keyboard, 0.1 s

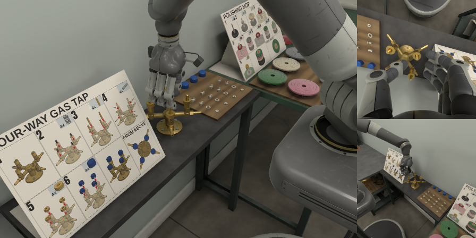R -29 553 836, 0 100 0, -45 0 -89, 44, tips 0 -34 176, 30 31 178, 0 33 178, -30 31 178. Base. Camera 727, 0 61 79, 100 0 0

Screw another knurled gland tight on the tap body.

> d3 r2 w3 q8 x1
